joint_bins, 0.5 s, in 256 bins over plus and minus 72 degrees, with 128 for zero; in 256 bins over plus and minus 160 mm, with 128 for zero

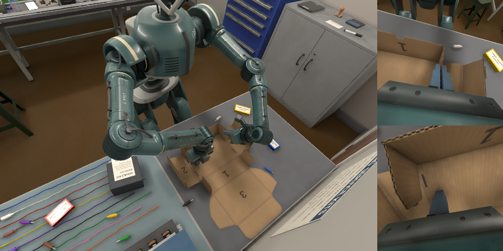R joints 90 40 -117 110 80 -65 85, 398 -167 15, 0 -1 -100, 23 97 -1, 0. L joints 78 0 -99 49 113 -110 38, 411 30 68, -66 16 -73, 24 97 0, 3. Torso joints 390. Base. Camera 588 -535 813, -35 49 -79, 74 67 9

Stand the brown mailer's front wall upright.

128 129 128 129 128 128 128 1 134 150 126 181 98 169 155 7 128 128 128 128
